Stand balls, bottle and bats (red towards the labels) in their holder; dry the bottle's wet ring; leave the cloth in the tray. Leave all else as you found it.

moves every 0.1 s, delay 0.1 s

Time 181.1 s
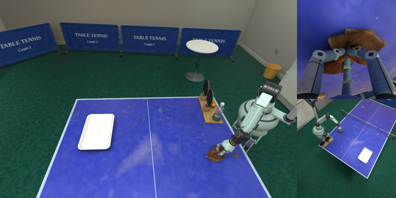C540 R648787429466594504407466511007t500488644i509504643m490508644e703658464

R525505498
R521496506
R515485511
R511476514
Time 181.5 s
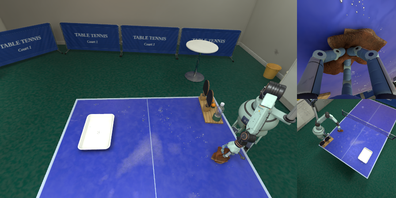C540 R656786427466594504407466511007t500488644i509504643m490508644e708655463

R510470515
R512466518
R515462521
R517459523
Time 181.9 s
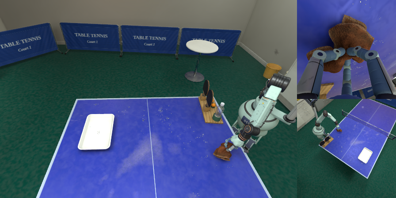C540 R661774434467594503406467511007t500488644i510504643m490507644e714644471

R518458524
R517462522
R515467519
R510476514
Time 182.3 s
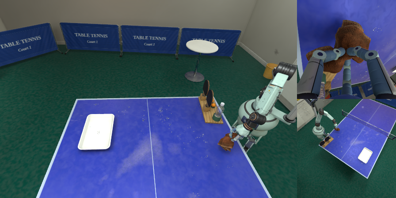C540 R669756444467594503406467511007t500488644i510504643m490507644e724630484

R506484509
R503492504
hold
hold
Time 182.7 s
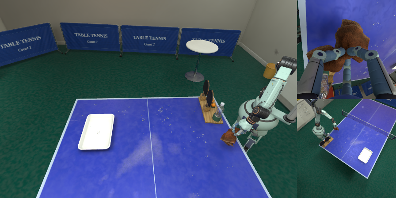C540 R672749448467594503406467511007t500488644i510504643m490507644e730625491

hold
R500500500
hold
hold
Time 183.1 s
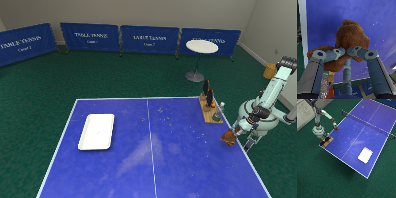C540 R672749448467594504406467511007t500488644i510504643m490507644e730625491

hold
R498492497
R497483493499501501500
R495472489497502501500
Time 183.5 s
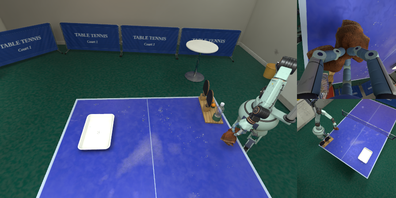C540 R672747448467594504406467511007t500488644i510504643m490507644e730625491

R493464486496503501500
R491458483495503500500
R490455481495503500500
R490452481494503500500
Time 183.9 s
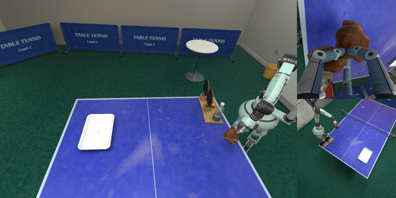C540 R669733442466594499407467517007t500488644i510504643m491507644e735622496

R490452481493503499500
R490453481493502498500
R490453481493501497500
R490453481492501497500
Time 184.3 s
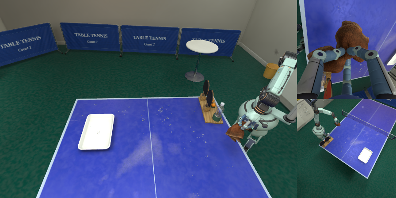C540 R665714434467594493408470523007t500488644i510503643m491507644e738621499

R490453481491500497500
R491458484492499497500
R492464486493499498500
R493475490495499499500t500521487
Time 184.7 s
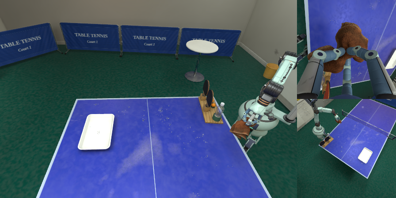C540 R661692425473594480406478526007t500488644i510503643m491507643e737621500

R496484493497499499500
R498492496
hold
R500500500499500500500
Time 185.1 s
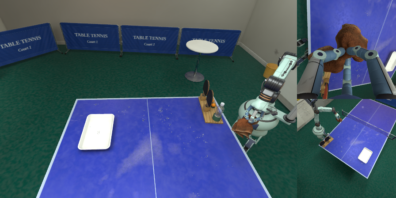C540 R659683422474594476405481526007t500488645i510503643m491507643e736621499

hold
Ri474488480
hold
hold
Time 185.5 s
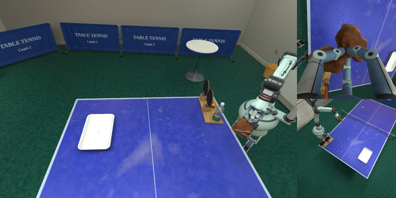C540 R659683422474593475405481527007t500488645i510503643m491507643e736621499

hold
hold
B499499500
B497497500
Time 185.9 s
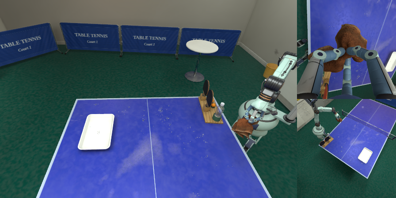C540 R659683422474593475405481527007t500488645i510503643m491507643e736621499

B493493499
B488489499
B483484499
B479479498
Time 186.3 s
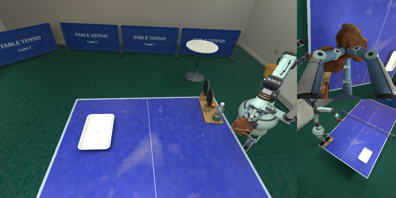C540 R659684424474593475405481527007t500488645i510503643m491507643e737621503

B475475497
B471472497
B467469497
B465466497
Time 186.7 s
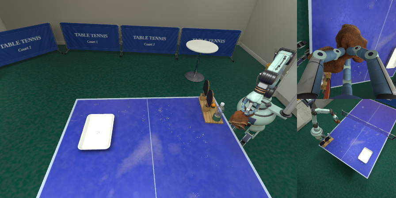C540 R661684441474593475406481527007t500488645i510503643m491507643e739621517

B464465497
B462464496
B461463496
B462463496
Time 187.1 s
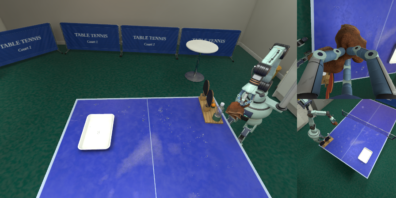C540 R664684463474593475406481528007t500488645i510503643m491507643e742621539

B463464497
B465466497
B466468497
B468469497
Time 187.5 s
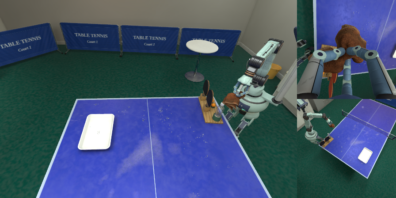C540 R667683487474593475406481529007t500488645i510503643m491507643e746621562

B471472497
B476476497
B480480498
B484485499
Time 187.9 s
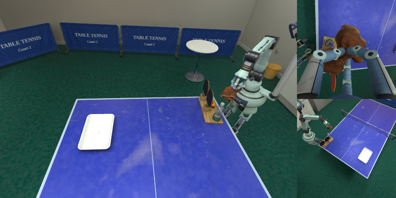C540 R669683504473593476407481530007t500488645i510503643m491507643e749621580

B489490499
B494494499
hold
B500498500
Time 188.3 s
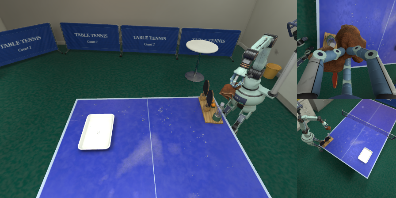C540 R670683513473593476407481531007t500488645i510503643m491507643e750621587

B501495500
B501492500
B501489500
B502486500
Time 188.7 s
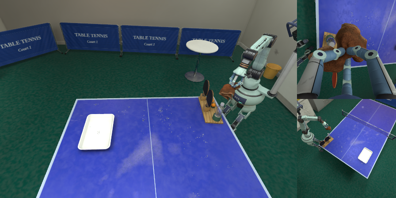C540 R669684514473593476407481531007t500488645i510503643m491507643e749621588

B502483500
B503480499
B503478499
B504476500
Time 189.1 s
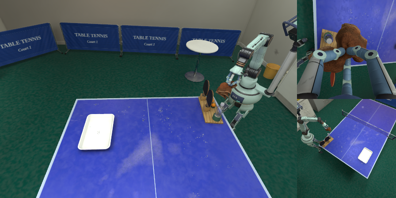C540 R664683520473593476407481531007t500488645i510503643m491507643e744621594

B504474500
B504472499
B504469499
B505467499
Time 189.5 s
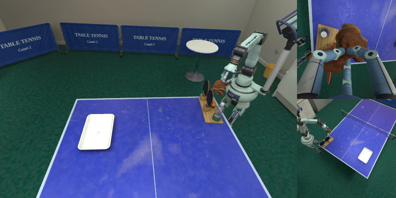C540 R657684527473593476407481531007t500488645i510503643m491507643e736621602

B506466499
B506465499
B505464500
B505462500
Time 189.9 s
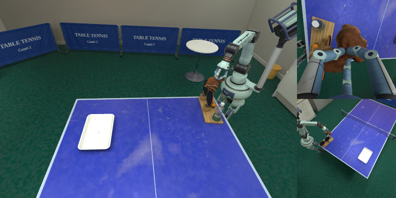C540 R645684539473593476407481531007t500488645i510503643m491507643e726621613

B506462499
B506461499
B506461499
B506460499
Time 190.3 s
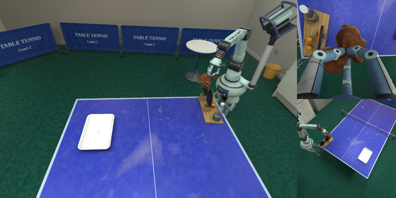C540 R633683552473593476407481531007t500488645i510503643m491507643e714621625

B506461499
B506461499
B506462499
B506462499
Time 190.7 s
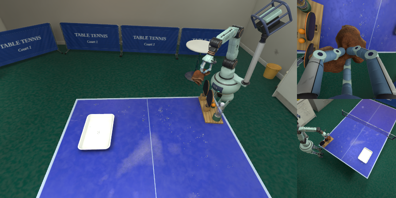C540 R621683565473593476407481531007t500488645i510503643m491507643e702621638

B505463500
B505463500
B505465499
B505467499
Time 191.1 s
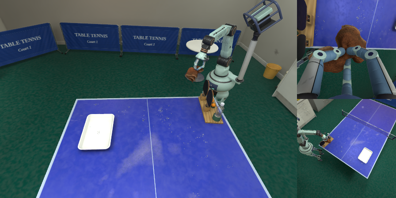C540 R611684576473593476407481532007t500488645i510503643m491507643e691621650

B505469499
B505471499
B504473500
B504475500
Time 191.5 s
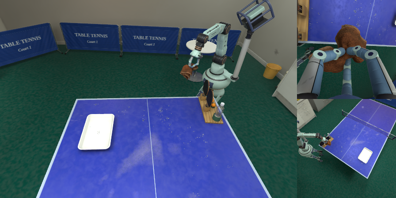C540 R601683586473593476407481532007t500488645i510503643m491507643e681621660

B504477499
B503479499
B502482500
B502485500
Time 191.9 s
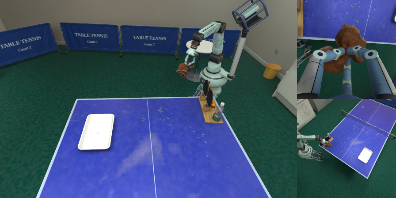C540 R593684595473593476407481532007t500488644i510503643m491507643e674621668

B502488500
B502491500
B501494500
hold
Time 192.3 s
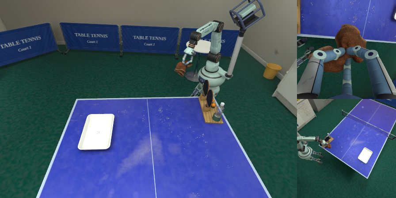C540 R589684599473593476407481532007t500488645i510503643m491507643e670621672

B501498500
B506496500
B512493500
B519489500
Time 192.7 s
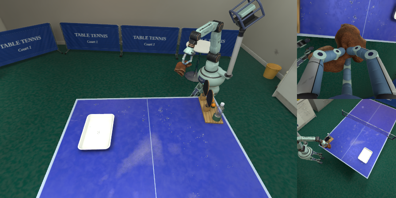C540 R588683600473593476407481532007t500488644i510503643m491507643e669621673

B526485500
B532481500
B538477500
B543474500
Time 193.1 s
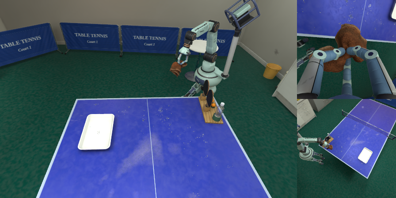C540 R576683599473593476407481532007t500488644i510503643m491507643e657621672

B547472500
B552470500
B555468499
B558466499
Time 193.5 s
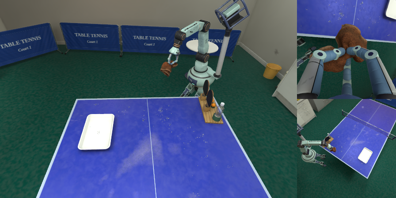C540 R552683598473593476407481532007t500488644i510503643m491507643e633621670

B559465500
B561464500
B561464500
B561464500
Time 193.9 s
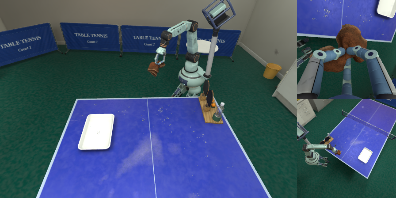C540 R522683596473593476407481532007t500488644i510503643m491507643e603621669

B560464500
B558466500
B556467500
B552470500
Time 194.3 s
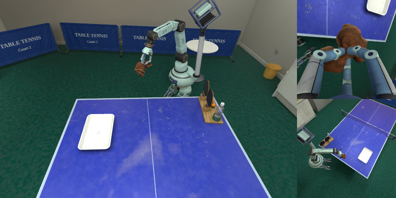C540 R491684594473593476407481532007t500488644i510503643m491507643e572621667

B548472500
B544474500
B539477500
B533480500
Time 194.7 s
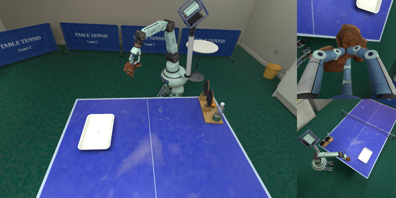C540 R466684592473593476407481532007t500488644i510503643m491507643e547621665

B527484500
B521488500
B514492500
B508495500
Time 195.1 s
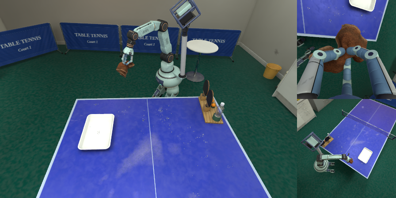C540 R451684592473593476407481532007t500488645i510503643m491507643e533621664

B505497502
B509496508
B518491516
B529485524
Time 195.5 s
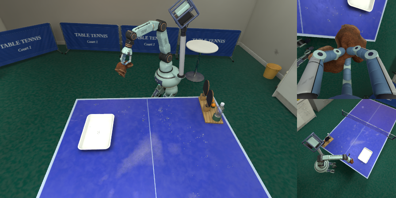C540 R449683591473593476407481531007t500488645i510503643m491507643e529621664

B538481532
B546477539
B552474544
B557473548
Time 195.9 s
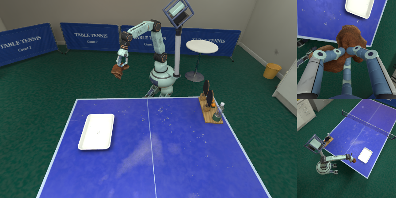C540 R441683579475593474404481523007t500488645i510503643m491507643e514621660

B560472550
B560471551
B560472550
B556474547
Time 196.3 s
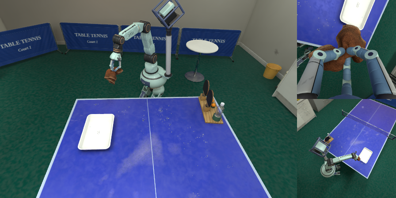C540 R429683559479593470402481508007t500488645i510502643m491507643e489621649

B552475544
R502500500500499500500 B546478539
Rm526484480 B539481534
B530485526
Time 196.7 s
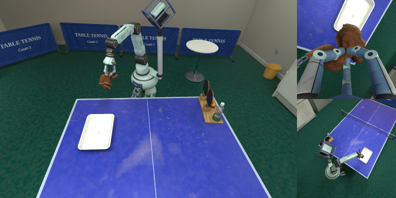C540 R421684539484593468402481494006t500488645i509502643m490506643e469621637

B521489518
B511494509
hold
hold
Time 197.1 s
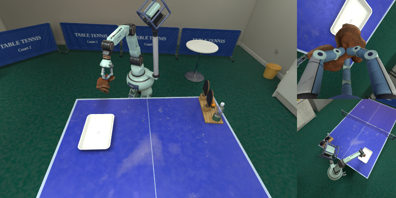C540 R418684530486593467402481488006t500488645i509502643m490506643e460621631

hold
hold
hold
hold
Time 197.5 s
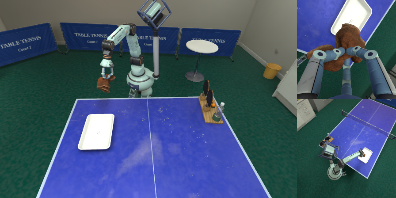C540 R419683531486593467402481489006t500488645i509502643m490506643e460621631

hold
hold
hold
hold
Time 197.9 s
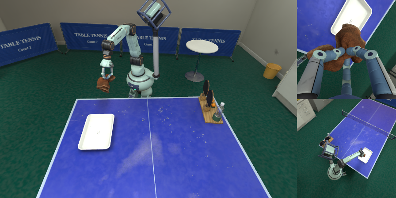C540 R418684531486593467402481489006t500488645i509502643m490506643e460621631

hold
hold
R498506495
R496513490
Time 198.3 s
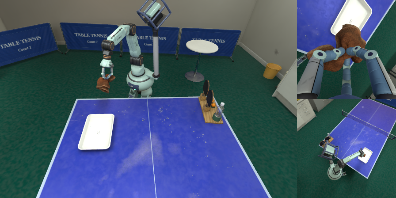C540 R418684531486593467402481489006t500488645i509502643m490506643e460621631

R493522484501500500500
R491528479
R490534475500500499500
R489537473
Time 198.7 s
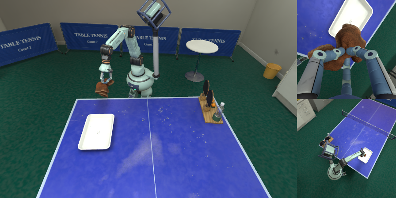C540 R416691526486594468402481489006t500488645i509502643m490506643e457624624

R488538472
R488538472
R488539472499501501500
R488539472498501501500
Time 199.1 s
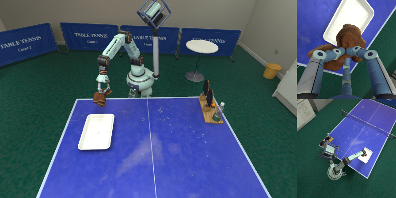C540 R411709512487594468402482489006t500488645i509502643m490506643e452633610

R489538472497500501500
R489538472497500501500
R488538472497500501500
R488538472496500501500
